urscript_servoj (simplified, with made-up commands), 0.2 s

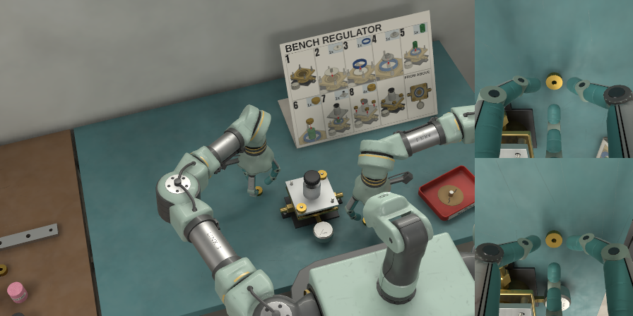R joints 93 34 -103 124 -123 95 91, 396 -122 43, 0 0 -100, -87 50 0, 38, tips 0 -27 146, 23 13 146, -23 14 146. L joints 90 23 -97 79 -119 100 56, 570 119 44, 0 0 -100, 87 50 0, 38, tips 0 27 146, 23 -14 147, -23 -13 147. Torso joints 296. Base. Camera -473 340 1523, 61 -10 -79, -26 -96 -7
right: servoj([1.6315, 0.5913, -1.7898, 2.1619, -2.1419, 1.6594, 1.5915])
right: rq_move(188)
right: set_thumb([0.000, -0.027, 0.146])
right: set_index([0.023, 0.013, 0.146])
right: set_middle([-0.023, 0.014, 0.146])
left: servoj([1.5701, 0.4003, -1.6955, 1.3839, -2.0855, 1.7416, 0.9705])
left: rq_move(188)
left: set_thumb([0.000, 0.027, 0.146])
left: set_index([0.023, -0.014, 0.147])
left: set_middle([-0.023, -0.013, 0.147])
set_torso([0.296])
set_base([0.000, 0.000, 0.0000])

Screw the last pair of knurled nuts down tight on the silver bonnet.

right: servoj([1.5832, 0.5882, -1.8147, 2.1487, -2.1904, 1.6312, 1.6055])
right: rq_move(202)
right: set_thumb([0.000, -0.021, 0.146])
right: set_index([0.019, 0.011, 0.146])
right: set_middle([-0.019, 0.011, 0.146])
left: servoj([1.5277, 0.3968, -1.6997, 1.3709, -2.1028, 1.7039, 0.9823])
left: rq_move(202)
left: set_thumb([0.000, 0.022, 0.146])
left: set_index([0.020, -0.011, 0.147])
left: set_middle([-0.019, -0.011, 0.147])
